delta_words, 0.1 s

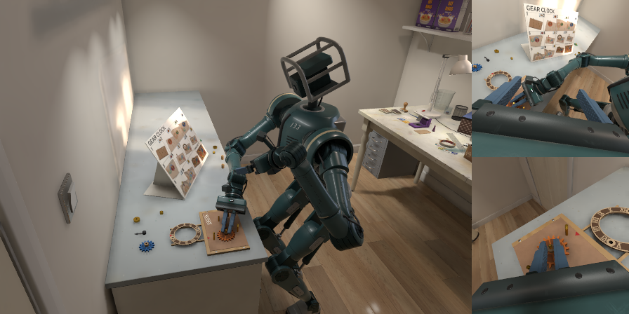R -19 802 883, -18 57 -80, -98 -1 21, 14. L 68 538 921, -50 55 68, 76 -11 64, 110. Base. Camera 836, 1 49 87, 100 -2 0

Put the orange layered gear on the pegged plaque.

R down 1 tipaway 0 open 18 L right 0 B500500500
